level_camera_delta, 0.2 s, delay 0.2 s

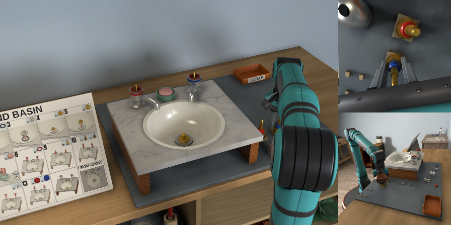R 352 884 1137, 0 100 0, -77 0 63, 30. Camera 924, -2 58 81, 100 3 0

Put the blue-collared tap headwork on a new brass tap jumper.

R498479500500497500485
